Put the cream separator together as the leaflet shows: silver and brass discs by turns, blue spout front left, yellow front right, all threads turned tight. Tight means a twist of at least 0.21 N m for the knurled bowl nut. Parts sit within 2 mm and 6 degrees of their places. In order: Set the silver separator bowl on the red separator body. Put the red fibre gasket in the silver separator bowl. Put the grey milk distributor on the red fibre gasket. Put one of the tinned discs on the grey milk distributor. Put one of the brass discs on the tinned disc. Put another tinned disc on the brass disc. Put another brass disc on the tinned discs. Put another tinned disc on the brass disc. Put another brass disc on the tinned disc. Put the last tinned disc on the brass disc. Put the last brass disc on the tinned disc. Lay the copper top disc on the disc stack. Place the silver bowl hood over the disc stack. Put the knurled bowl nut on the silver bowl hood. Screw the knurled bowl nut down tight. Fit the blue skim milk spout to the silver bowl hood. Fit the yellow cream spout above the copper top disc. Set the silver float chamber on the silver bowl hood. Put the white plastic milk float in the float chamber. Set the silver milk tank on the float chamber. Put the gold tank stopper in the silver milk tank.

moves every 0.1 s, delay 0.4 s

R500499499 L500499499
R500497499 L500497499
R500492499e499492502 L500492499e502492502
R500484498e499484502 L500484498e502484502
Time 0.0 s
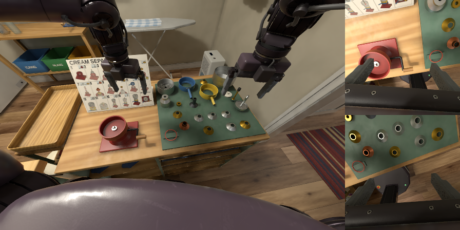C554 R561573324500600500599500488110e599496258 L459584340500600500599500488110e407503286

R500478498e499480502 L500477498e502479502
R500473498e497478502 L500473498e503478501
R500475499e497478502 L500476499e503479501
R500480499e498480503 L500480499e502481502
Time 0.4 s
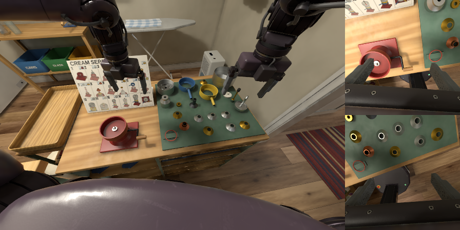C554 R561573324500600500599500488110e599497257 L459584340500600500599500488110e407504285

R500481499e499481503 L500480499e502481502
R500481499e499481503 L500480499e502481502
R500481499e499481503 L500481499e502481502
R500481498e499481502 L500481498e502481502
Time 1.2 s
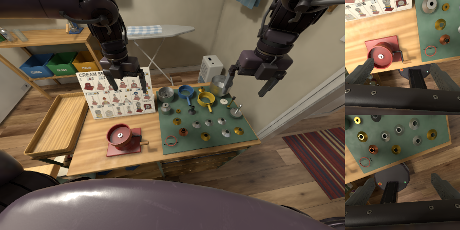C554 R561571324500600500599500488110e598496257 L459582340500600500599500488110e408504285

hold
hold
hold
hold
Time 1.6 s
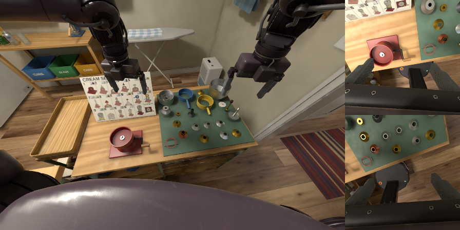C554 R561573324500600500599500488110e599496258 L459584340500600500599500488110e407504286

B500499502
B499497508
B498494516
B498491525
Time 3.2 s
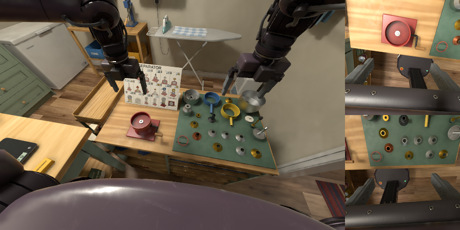C554 R561573324500600500599500488110e598496255 L459584340500600500599500488110e408504289

B494470581
B495471580
B495471579
B494472576
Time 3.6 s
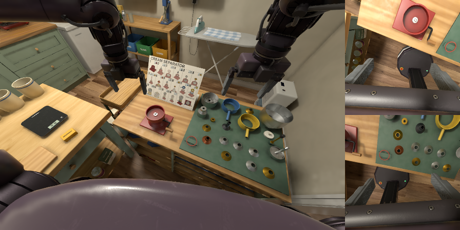C554 R561573324500600500599500488110e598496255 L459584340500600500599500488110e408504289

B494473573
B495475569
B495477564
B495479558
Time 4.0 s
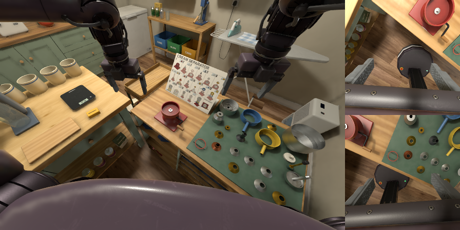C554 R561573324500600500599500488110e598496255 L459584340500600500599500488110e408504289

B496481552
B496483546
B496486540
B497488532
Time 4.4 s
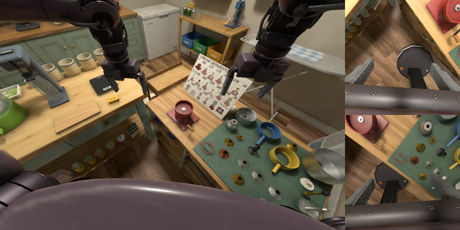C554 R561573324500600500599500488110e598496256 L459584340500600500599500488110e408504288

B498491524
B499494516
B499497508
hold
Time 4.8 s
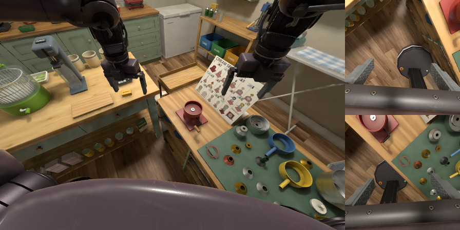C554 R561573324500600500599500488110e598496257 L459584340500600500599500488110e407504287

hold
R500501497500500500460
R504512493500500500460
R509525489500500500460
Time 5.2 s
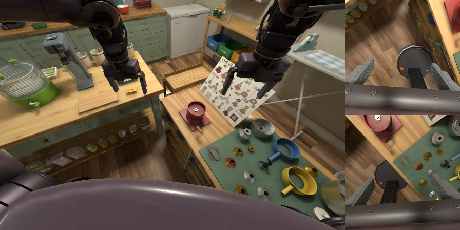C554 R561573324500600500599500488110e598496257 L459584340500600500599500488110e407503286

R513536484500499500500
R515544481500498500500
R516547479500497500500e527529500
R516547479501497500500
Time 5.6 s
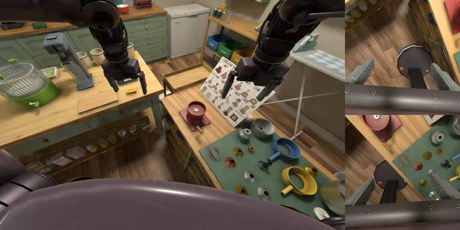C554 R562577322500600500599500488110e601497257 L459584340500600500599500488110e408503286

R515546480501497500460e525533499
R515546480500496500460e523534499
R516547479500496500464e520536497
R515547479500497500500e520539494
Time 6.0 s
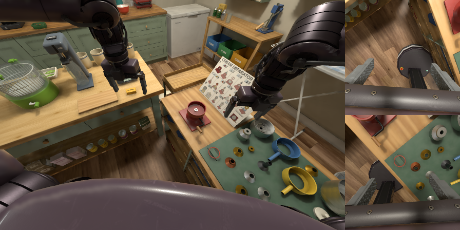C554 R569596314500600499600500491096e611507256 L459584340500600500599500488110e407503286

R515547480500497500500e517538493
R515545480500497500500e515538490
R515539480501497500500e513536484
R515530480501497500500e510531480
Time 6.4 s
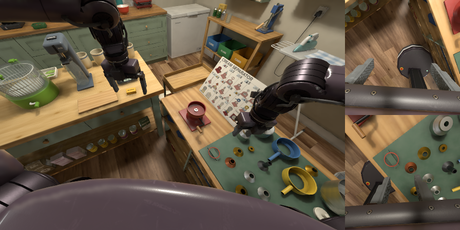C554 R575618306500600500600500497039e622522254 L459584340500600500599500488110e407503286

R519514474500495499500e511528466
R524500469500494499500e510528452
R522494472500495500500e505522453
R517495478500497500500
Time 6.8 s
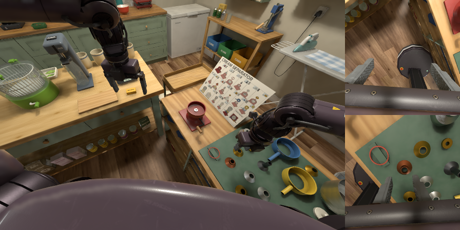C554 R582637297500600500600500501038e629539248 L459584340500600500599500488110e407503286

R512496483500497500500
R512496483500497500500e498504475 Le501500502
R515495480500496500500e497498470
R525493467500494499500e491494453
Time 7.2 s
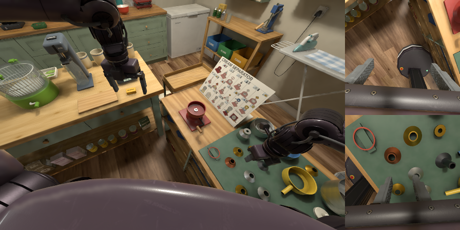C554 R592638286500600500600500509038e632551229 L459584340500600500599500488110e407503286

R532491459500494499500e484488444 Le501501502
R533491457500493500500e478480445
R532491458500493500500e474473450
R532491459500493499500e471467459
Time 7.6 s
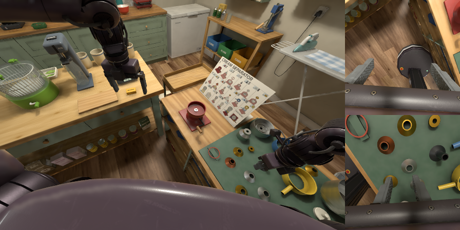C554 R599636277499600500599501515038e631554215 L459584340500600499599500488110e407504286

R533491459500492499500e469461468
R533491459500492500500e469458477
R533490458500492500500e470465482
R533490458500493499500
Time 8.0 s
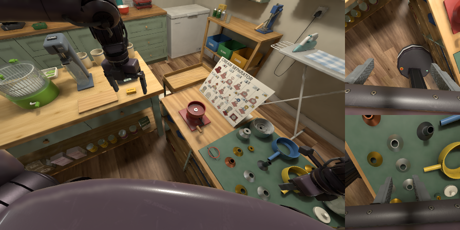C554 R614632259500600500597500525038e621546191 L459584341500600500599500488110e407504287

R533491458500493499500
R532491458500492500500
R530492460500493500500
R525493467
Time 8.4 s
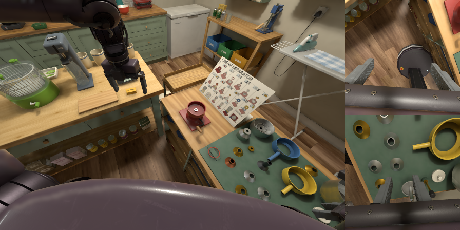C554 R629628240500600500593500537038e607529178 L459584341500600500599500488110e407504287

R517495477500499500500
R508497488
hold
hold
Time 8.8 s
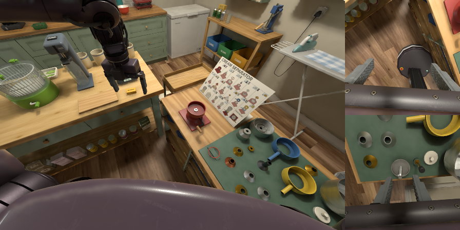C554 R643625223500600500589500546038e598523174 L459584341500600500599500488110e407504287

hold
hold
hold
R498498499
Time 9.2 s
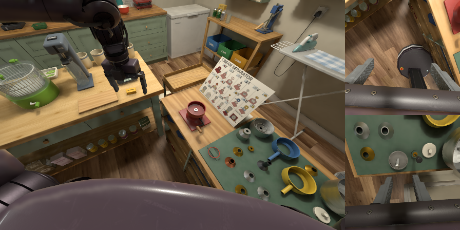C554 R646624219500600500589500546038e597522174 L459584341500600500599500488110e407504287

hold
R498499499
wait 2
R498507498
R496516496
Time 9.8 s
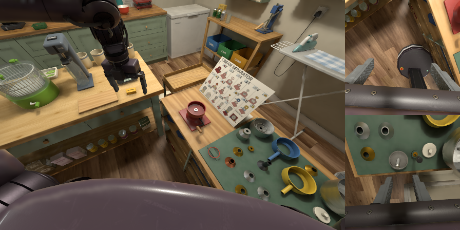C554 R646624219500600500589500546038e596522174 L459584341500600500599500488110e407504287

R494524495
R493528495e505513497
R494525495
R495518496
R497508498
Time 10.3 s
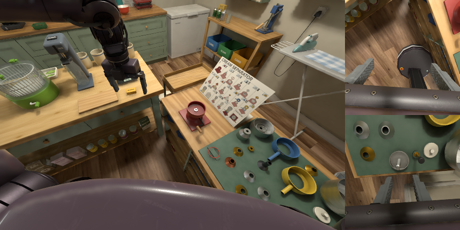C554 R645627218500600500589500546038e597523174 L459584341500600500599500488110e407504287

R498501499
R499499499
hold
R499500499
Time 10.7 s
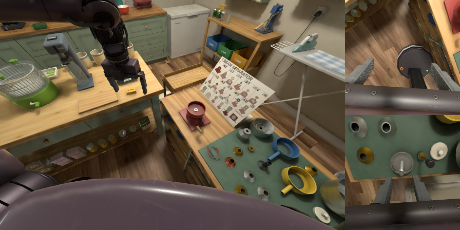C554 R643638216500600500589500546038e599527173 L459584341500600500599500488110e407504287

R499506499
R499513499
R499521499
R499526500
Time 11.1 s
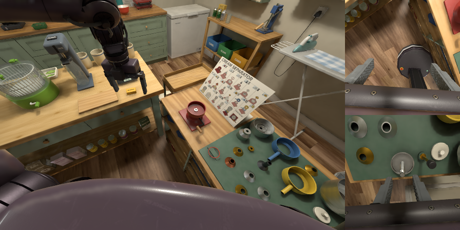C554 R643639216500600500589500546038e599527173 L459584341500600500599500488110e407504287

R499524499
R498519499
R498512499e504509500
R499506499
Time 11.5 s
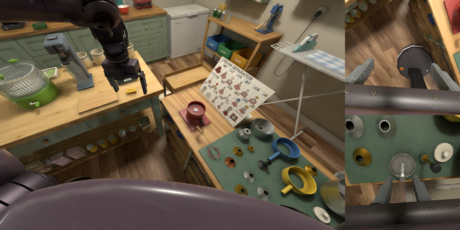C554 R643646216500600500589500546038e602530174 L459584341500600500599500488110e407504287

R499502499
hold
hold
R499499500500499499469
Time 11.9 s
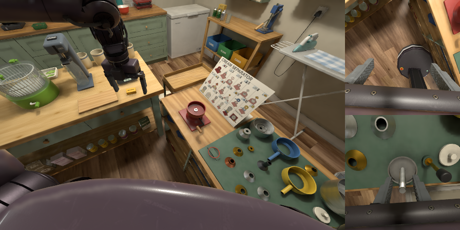C554 R643654216500600500589500546038e605534175 L459584341500600500599500488110e407504287

hold
hold
hold
hold
hold
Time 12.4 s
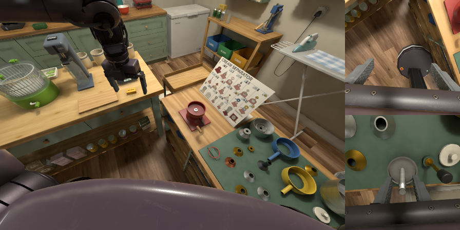C554 R643655216500600500588500547038e605535175 L459584341500600500599500488110e407504287

hold
hold
hold
hold
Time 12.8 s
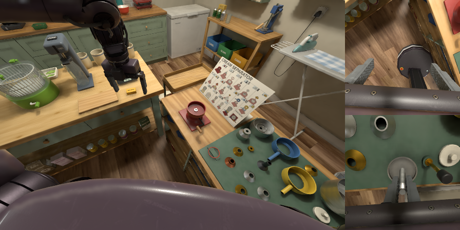C554 R643655216501600500588500547013e605535175 L459584341500600500599500488110e407504287

R497491502
R493482508
R485483521
R477488533
R473490541
R471491543e515510511
R470493544
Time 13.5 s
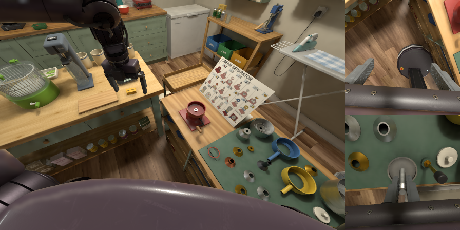C554 R641650219501600500588500547013e604533175 L458584341500600500599500488110e407504287

R470494544
R470494544
R470494545
R470494545e527520538
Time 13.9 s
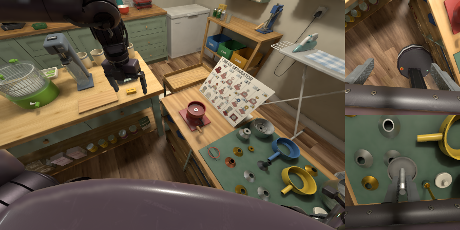C554 R629646238501600500588499547013e609535178 L459584341500600500599500488110e407504287

R470495545501501501500
R470494544
R470494544500500500500
R470494544
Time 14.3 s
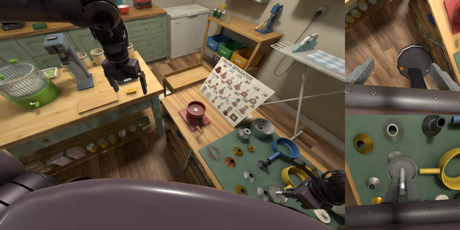C554 R616644258501600500588500547013e620540190 L459584341500600500599500488110e407504287

R470494545
R470494545
R470494544
R470492544e493506561
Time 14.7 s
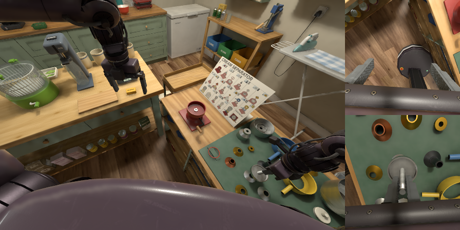C554 R603642278500600500589500546013e630549211 L459584341500600500599500488110e407504287

R470489543e489497558
R470487543e484492557
R470488542e481487554
R470487543e476480551 Le502501503
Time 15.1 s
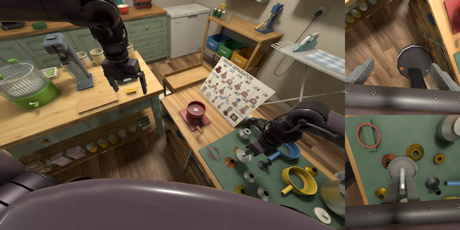C554 R590640298500600500589500546013e632556237 L459584340500600500599500488110e407504286

R471487543e471476548
R471487544501501500500e466472545
R471487543e462471541
R471487543e457472538
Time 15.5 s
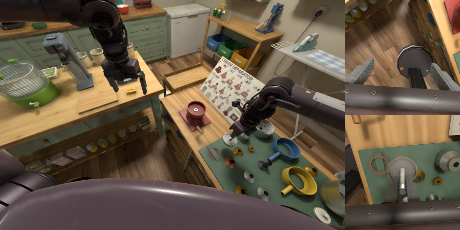C554 R578635317500600500589500546013e626553261 L459584340500600500599500488110e407504286

R472487543e454478535
R472487543e452488532
R471489543e448491529
R471493543e444498527
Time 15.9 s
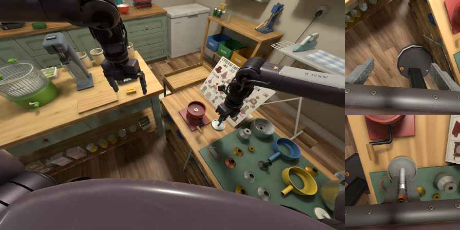C554 R565630337500600500589500546013e611541280 L459584340500600500599500488110e407504286

R473495543e441508525
R477497535e444513520
R483498526e453513513
R492498513
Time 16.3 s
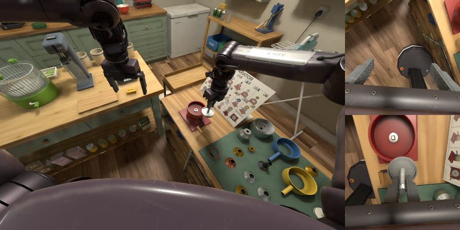C554 R552626357500600500589500546013e591533294 L459584340500600500599500488110e407504286

hold
R502499497
hold
hold
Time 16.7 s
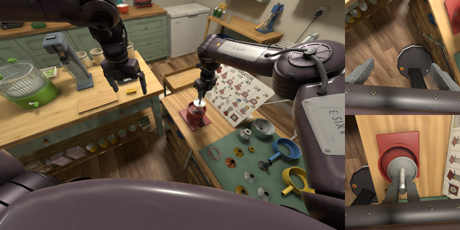C554 R543625372500600500589500546013e569537301 L459584340500600500599500488110e407504285

hold
R501499497
hold
R502499497
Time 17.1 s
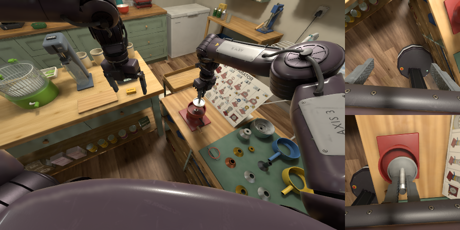C554 R543625372500600500589500546013e567537302 L459584340500600500599500488110e407504285

hold
hold
hold
R497500494
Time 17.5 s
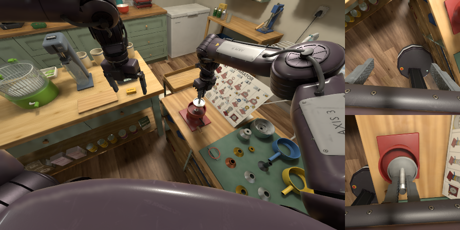C554 R543625372500600500589500546013e568537302 L459584340500600500599500488110e407504285

R493501490
R495503492
R499507496
R501511498499500500500
R501513498
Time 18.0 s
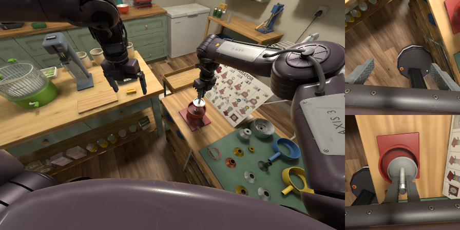C554 R542625371500600500589500546013e568537302 L459584340500600500599500488110e407504285

R501511498
R501507498
R502504497
R501502497
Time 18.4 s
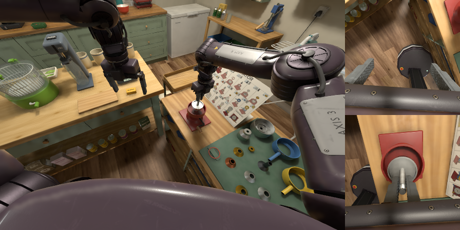C554 R541628370500600500589500546013e568539302 L459584340500600500599500488110e407504286

hold
hold
R501502498500492500500
R501502498500485500500
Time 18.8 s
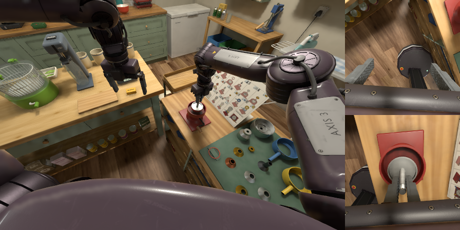C554 R541632370501600500589499546013e568541303 L459584340500600500599500488110e407504285

R501503498500482500500
R500503498500482500500
R501499498500507500500
hold
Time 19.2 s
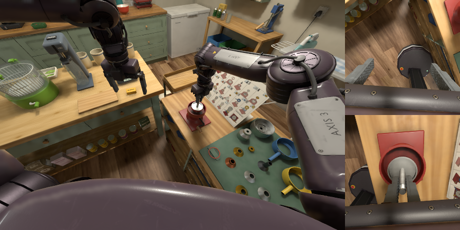C554 R541632370501600500587500550013e568541303 L459584340500600500599500488110e407504286

hold
R501499498
hold
R501500498501496500500
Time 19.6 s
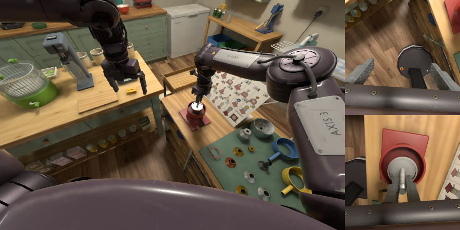C554 R541632370501600500580499559013e568540303 L459584340500600500599500488110e407504286

R501502498501489500500
R501502498501484500500
R501503498500482500500
R501503499500481500500
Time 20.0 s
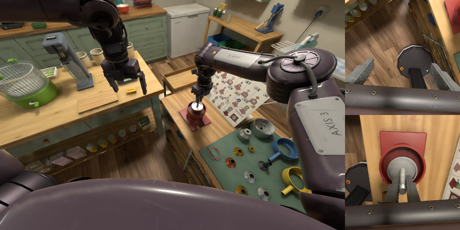C554 R541632370500600500583500556013e568540303 L459584340500600500599500488110e407504285

R501502499500481500500
R501502498500481500500
R500502498500482500500
R500502498501482499500
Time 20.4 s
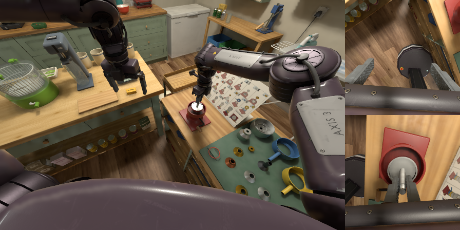C554 R541632370500600501569499572013e569539303 L459584340500600500599500488110e407504286

R501502498501481500500e498503501
R501502499500481500500
R501501499500482500500e496507502
R500501498500482500500
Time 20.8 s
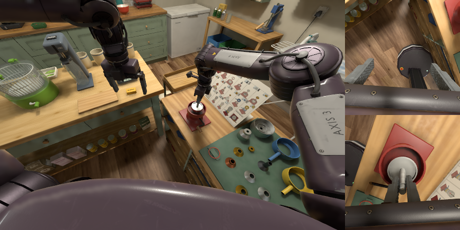C554 R541632370500600500547500588013e568538302 L459584340500600500599500488110e407504286

R501500498500482500500
R501498498501482500500
R500498498501482500500e497503501
R500498498500481500500
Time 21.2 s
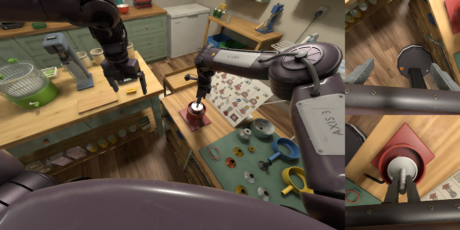C554 R541632370501600501520499598013e568538302 L459584340500600500599500488110e407504286

R501498498500481500500e495505502
R501498498500481500500
R501498498500482500500
R501498498501482500500
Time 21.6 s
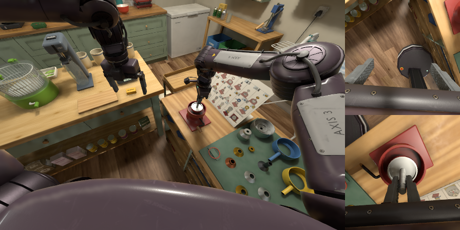C554 R541633370501600501493499600013e568538302 L459584340500600500599500488110e407504285

R500498498501482500500e498504501
R501498498500482500500
R501498498500482500500
R501498498500486500500
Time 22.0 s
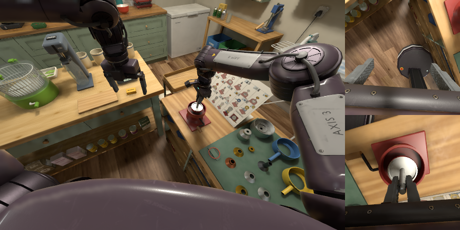C554 R541633370500600500465500594013e568538302 L459584340500600500599500488110e407504285

R500498498500493500500e495506502
hold
hold
hold
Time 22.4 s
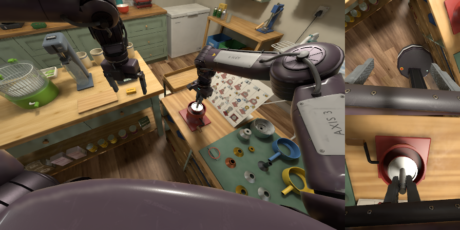C554 R541633370500600501441500581013e568537302 L459584340500600500599500488110e407504285

R501501498501504501500
R501503498501507501500
R501504498
R501503499
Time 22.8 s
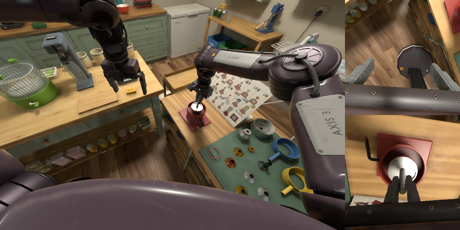C554 R541633370501600501436500577013e568538302 L459584340500600500599500488110e407504285

hold
hold
hold
R500500498500500500527
